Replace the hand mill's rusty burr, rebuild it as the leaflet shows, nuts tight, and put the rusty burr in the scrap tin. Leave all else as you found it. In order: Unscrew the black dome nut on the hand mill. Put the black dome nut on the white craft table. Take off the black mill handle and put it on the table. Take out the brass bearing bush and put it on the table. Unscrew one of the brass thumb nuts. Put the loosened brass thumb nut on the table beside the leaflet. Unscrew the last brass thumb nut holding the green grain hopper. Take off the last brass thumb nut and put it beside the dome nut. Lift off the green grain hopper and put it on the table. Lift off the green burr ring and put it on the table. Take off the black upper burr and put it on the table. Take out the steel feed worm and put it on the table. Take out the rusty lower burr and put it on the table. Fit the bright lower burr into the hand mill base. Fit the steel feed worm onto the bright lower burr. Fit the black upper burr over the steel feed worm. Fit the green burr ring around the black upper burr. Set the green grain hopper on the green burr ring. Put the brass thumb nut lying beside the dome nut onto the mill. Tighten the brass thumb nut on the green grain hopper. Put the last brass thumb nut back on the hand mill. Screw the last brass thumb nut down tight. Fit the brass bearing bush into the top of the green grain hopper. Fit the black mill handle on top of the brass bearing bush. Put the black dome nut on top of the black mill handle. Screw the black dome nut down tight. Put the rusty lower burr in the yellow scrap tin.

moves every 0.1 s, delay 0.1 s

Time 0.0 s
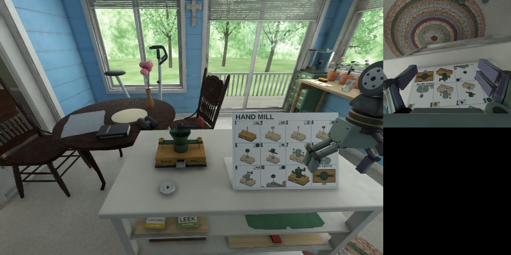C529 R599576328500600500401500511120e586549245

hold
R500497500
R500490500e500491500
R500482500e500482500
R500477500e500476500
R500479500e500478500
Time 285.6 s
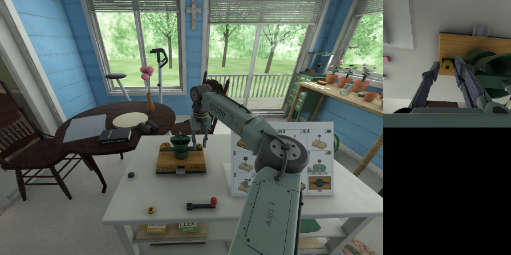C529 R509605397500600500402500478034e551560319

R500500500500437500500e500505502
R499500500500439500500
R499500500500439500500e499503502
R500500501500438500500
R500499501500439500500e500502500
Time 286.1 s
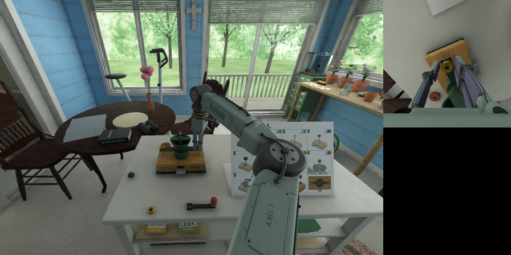C529 R509605397500600500464500407034e551563320

R499500500500439500500
R499500499500438500500e500503501
R500501499500439500500
R500500500500439500500e499502502
R500500500500439500500
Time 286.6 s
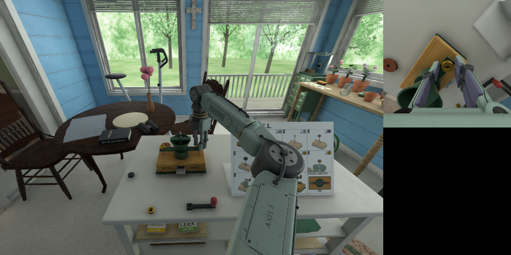C529 R509605397500600500574500433034e551565320

R500500500500438500500e500501500
R500501499500451500500
R500500500500475500500
hold
hold
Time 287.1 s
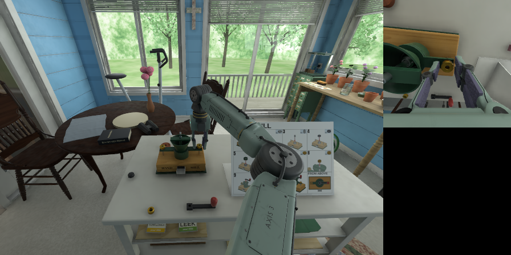C529 R509605397500600500599500513034e551566321

R500500500500500500500
hold
hold
R500500500500500500466
hold
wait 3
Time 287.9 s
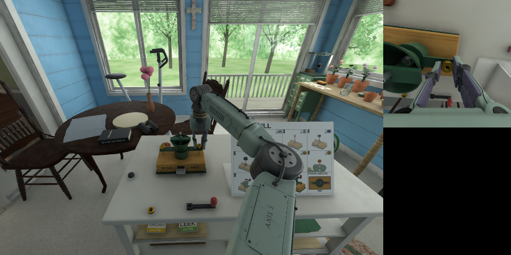C529 R509605397500600500599500514025e551566321

hold
hold
hold
R500499500500513500500
R500500500500537500500
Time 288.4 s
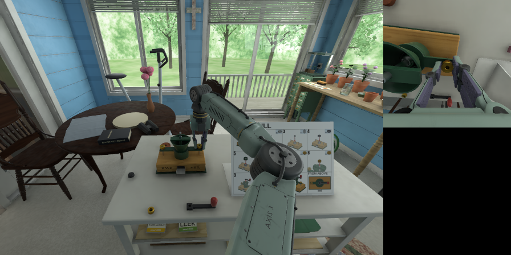C529 R509605397500600500599500513023e551566321

R500500500500554500500e501496498
R500500500500560500500
R500500500500561499500e500494498
R500500500500563499500
R500500500500563500500e500495499
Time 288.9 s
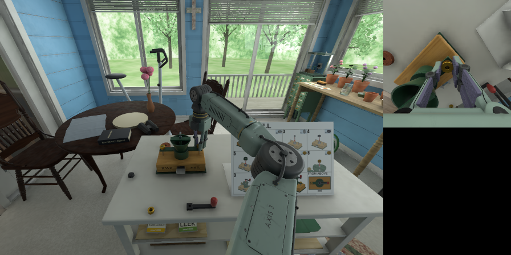C529 R509606397500600500567500426023e551565320

R500500500500561500500
R500500500500562500500e500495499
R500500500500561500500
R500500500500561500500e500494498
R500500500500562500500
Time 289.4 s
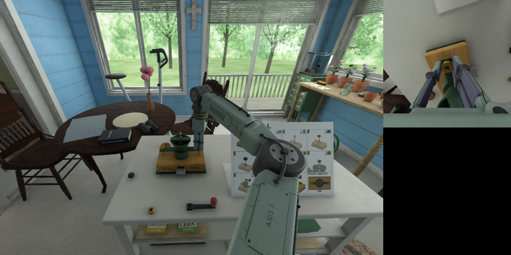C529 R509606397500600500466500406023e551563320

R500500500500563500500e500494498
R500500500500562500500
R500500500500562500500e499492499
R500500500500561500500
R500500500500561500500e499492498
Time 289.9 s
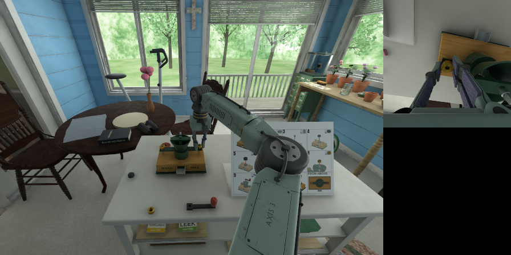C529 R509606397500600500401500487023e551560319

R500500500500562500500
R500500500500563500500e499492498
R500500500500562500500
R500500500500562500500e498491498
R500500500500562500500
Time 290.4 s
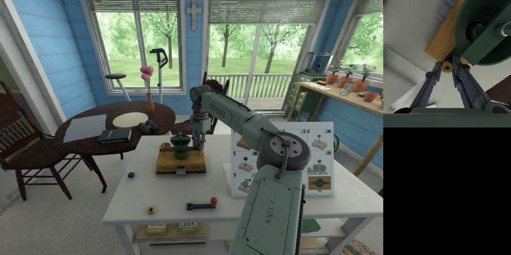C529 R509606397500600500442500582023e551557318

R500500500500563500500e497489498
R500500500500561500500
R500500500500549500500
R500500500500526500500
hold
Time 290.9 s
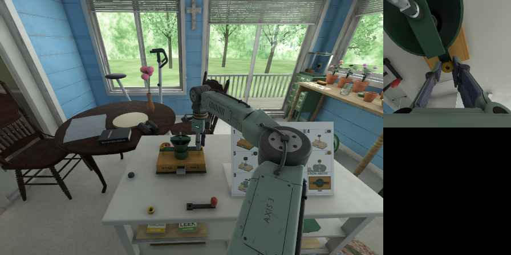C529 R509606397500600500535500594023e550553317

hold
hold
R501500500500500500511
hold
hold
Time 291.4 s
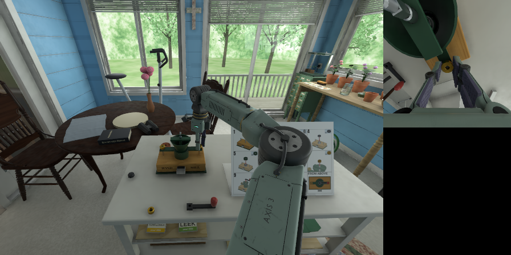C529 R509606397500600500538500593027e550553317

hold
R499500500500487500500
R500500500500463500500e501503501
R500500500500446500500
R501500500500439500500e501507503
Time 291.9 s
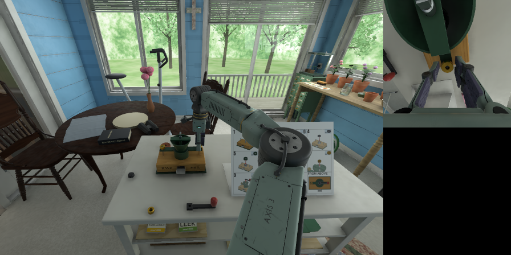C529 R509606397500600500506500600034e550554317

R500500500500439500500
R501500500500438500500e501507502
R500500500500438500500
R500500500500439499500e500506502
R500500500500437500500
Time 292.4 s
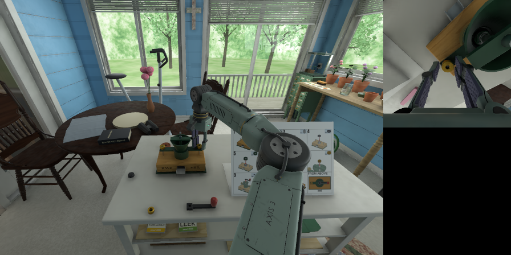C529 R509606397500600500414500552034e551557318

R500500501500438500500e500505502
R500500501500438500500
R499500500500439499500e499504502
R500501500500439500500
R500500500500439500500e500504501
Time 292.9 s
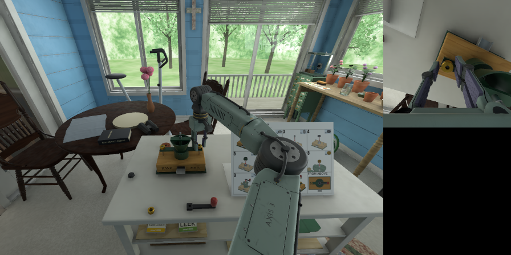C529 R509606397500600500415500448034e551561319

R500500500500439500500
R499500500500437500500e499503502
R499500500500437500500
R499500501500439500500e499503501
R500500500500438500500
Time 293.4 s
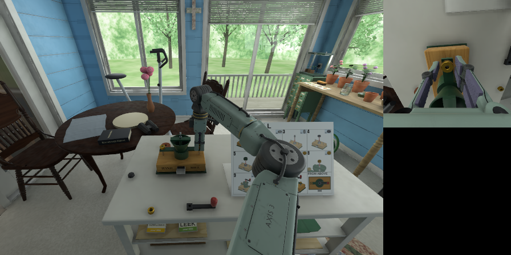C529 R509606397500600500507500400034e551564320

R500500500500439500500e499503502
R500500500500438500500
R499500500500439500500e500502500
R500500499500439500500
R500500499500438500500e500502501
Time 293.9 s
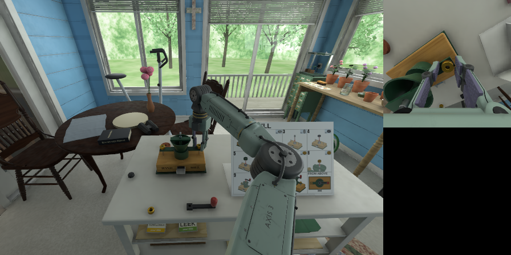C529 R509606397500600500591500459034e551566320

R500500500500451500500
R500500500500475500500
R500500500500492500500
hold
hold
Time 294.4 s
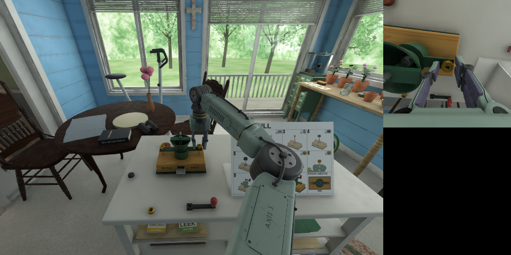C529 R509606397500600500599500514034e551567321

R500500500500500500465
hold
hold
hold
hold
hold
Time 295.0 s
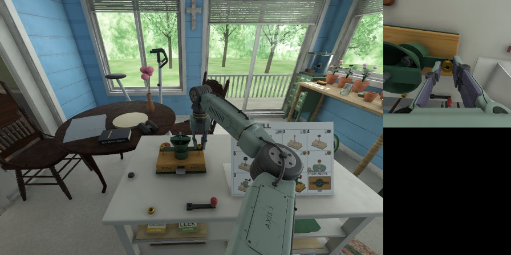C529 R509606397500600500599500514024e551567321

hold
hold
R500500500500513500500
R500500500500537500500e500496499
R500500500500555500500
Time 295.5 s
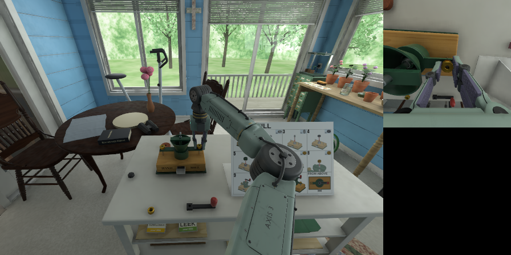C529 R509606397500600500600500502023e551567321

R500500501500562500500e500494498
R500500501500562500500
R500500501500562500500
R501500500500562500500e501498499
R501500500500562499500
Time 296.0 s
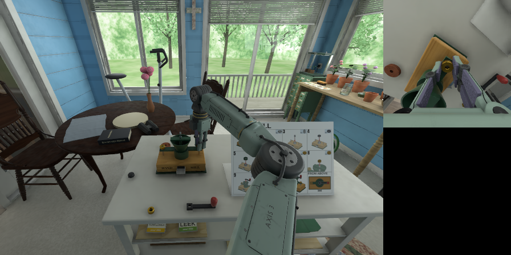C529 R509606397500600500549500413023e551565320

R501500500500562499500e500494498
R501500500500562500500
R501500500500562500500e500493498
R501500500500562500500
R501500500500563500500e500493498
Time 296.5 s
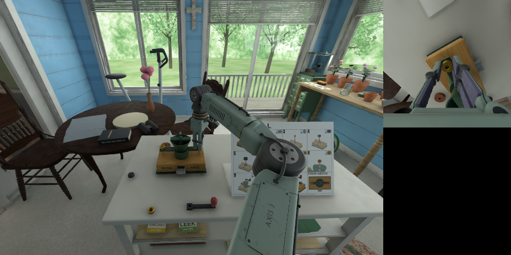C529 R509606397500600500445500417023e551563320

R501500500500563500500
R501500499500562500500e500494499
R501500499500562500500
R500500499500562500500e500492498
R500500499500562500500
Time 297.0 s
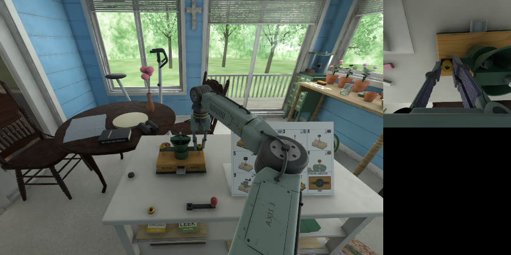C529 R509606397500600500401500512023e551560319

R500500499500562500500e499491498
R500500499500562500500
R500500499500559500500e499492498
R500500499500550500500
R500500499500545500500
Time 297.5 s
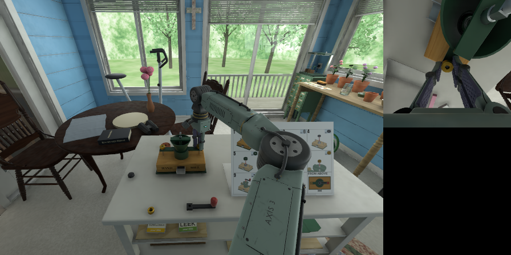C529 R509606397500600500453500588023e551556318

R500500499500542500500e498493499
R499500500500541500500
R499499500500542500500
R500499500500534500500
R501499500500518500500
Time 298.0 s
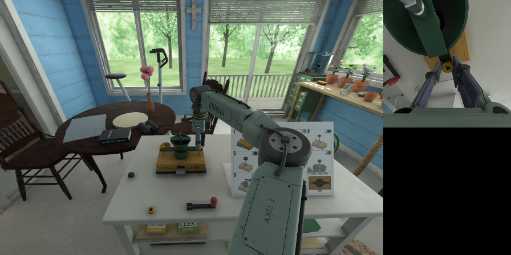C529 R509606397500600500532500595024e550554317

R501499499
hold
hold
R501499499500512500500e498494500
R501499499500522500500
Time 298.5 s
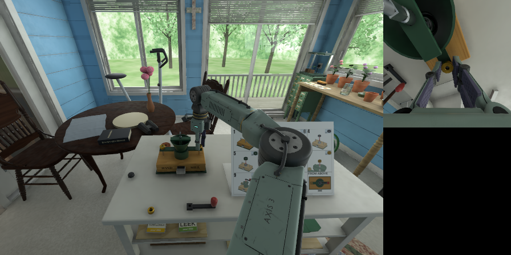C529 R509606397500600500541500591023e550553317

R501499499499519499500
hold
hold
R501499498500501500500
hold
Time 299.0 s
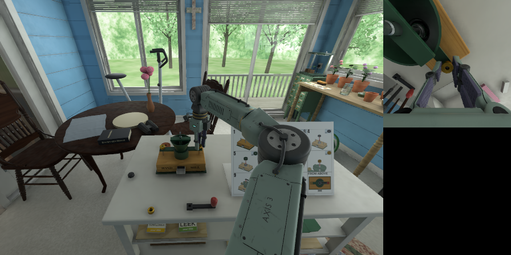C529 R509606397500600500558500581023e549552317

hold
R501499498500501500514
hold
hold
hold
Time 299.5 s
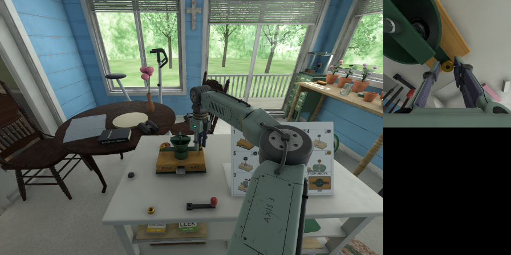C529 R509606397500600500559500581035e550552317

R500499501
R500489501
R500478498500498500500
R499476487500492500500
R499483474500485500500e514487483
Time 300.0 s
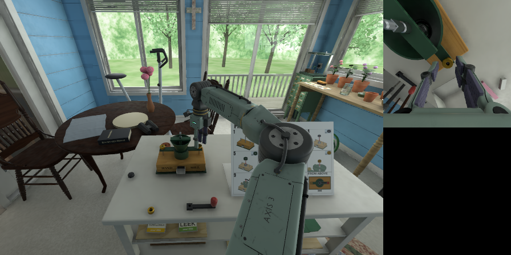C529 R509600396500600500557500582038e549550316

R497494457499477500500e525489475
R493501443499470500500e532493469
R486508438499467500500e534510474
R480513439499466500500e529519481
R474516443499466500500
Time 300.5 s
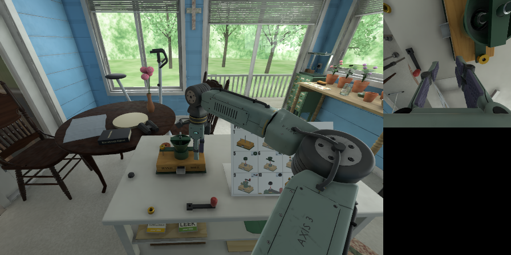C529 R505599372500600501515499599038e562547304

R468518445499465500500
R462519451499466500500
R456522455498466501500
R451524461498466501500e485512522
R448525467499466500500
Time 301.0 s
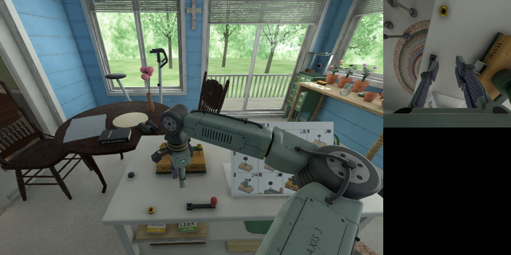C529 R487609346500600501456500590038e567555303

R448527472499466500500
R450528477499468501500
R462526485499475501500
R477521492500483501500
R489513496500491501500
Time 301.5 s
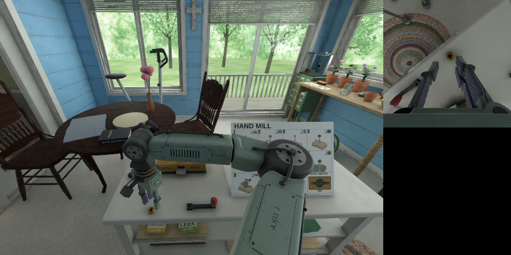C529 R464622334501600500417501556038e554562318

hold
R499500500500499500500
hold
hold
hold
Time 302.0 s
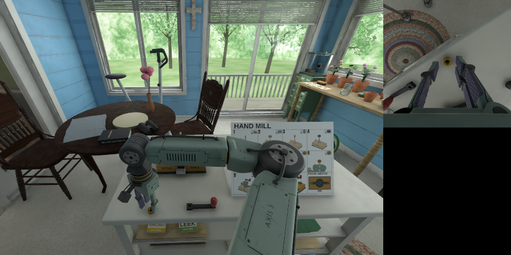C529 R462624334500600500414500551038e551564320

R501509501e502500499
R501517501
R501518501
R500513500
R500507500
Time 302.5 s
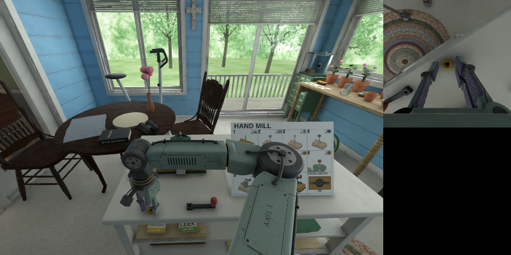C529 R462630334500600500414500551038e552566320

hold
hold
R500500500
R500500500500500500462
hold
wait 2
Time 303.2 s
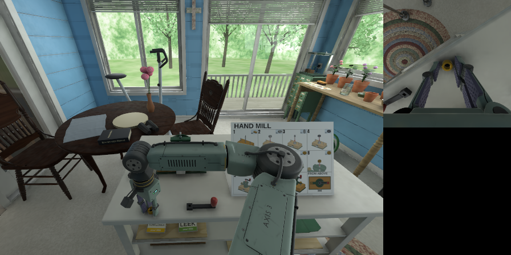C529 R462631334500600500414500551030e552567320

hold
hold
hold
hold
R500498500
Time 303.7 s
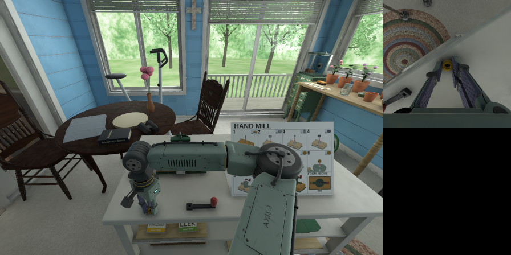C529 R462631334500600500414500551021e552567320

R501489502500497500500
R503477507500493500500
R508466518500486500500
R512460530500479500500
R516456540500475500500e502490496
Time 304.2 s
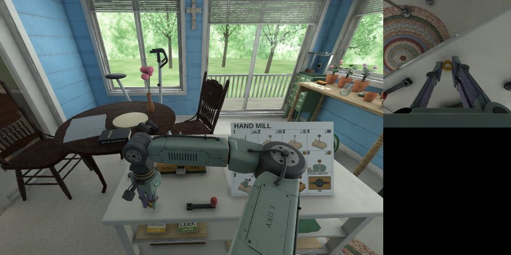C529 R463625336500600500411500545021e552564319

R517456544500473500500e497489499
R518459546500473499500e494489501
R518460548500472499500e490488503
R519462548501473499500e488478500
R519462549501473500500e485478502
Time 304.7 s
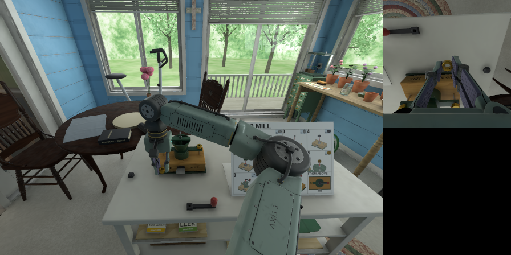C529 R473601359500600499400500496021e551560319

R520464549501473500500e482485506
R520466552501472500500e477489509
R520471551502474499500
R519475550502475499500
R515487539502480499500
